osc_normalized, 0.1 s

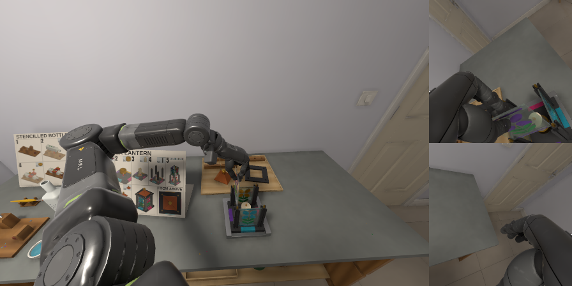R 417 -127 522, 0 0 -100, 100 0 0, 96, tips 15 -12 123, 21 106 124, 4 106 125, -13 107 122, -28 104 102. L 374 257 263, 5 -6 -100, -80 59 -8, 0, tips 14 -39 124, 24 -51 126, 6 -54 125, -10 -43 56, -22 -42 51. Base. Head 44 31. Camera 74 64 630, 59 59 -54, 70 -72 -2

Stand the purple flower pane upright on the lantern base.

[0.000, 0.000, 0.000, 0.000, 0.000, 0.000, -1.00, 0.000, 0.000, 0.000, 0.000, 0.000, 0.000, 0.000, 0.000, 0.000, 0.000, 0.000, 0.000, 0.000, 0.000, 0.000, -0.002, 0.001, -0.016, 0.000, 0.000, 0.000, 1.00, 0.002, -0.006, -0.004, 0.000, 0.000, 0.000, 0.000, 0.000, 0.000, 0.000, 0.000, 0.000, 0.000, 0.000, 0.000, 0.000, 0.000, 0.000, 0.000, 0.000]
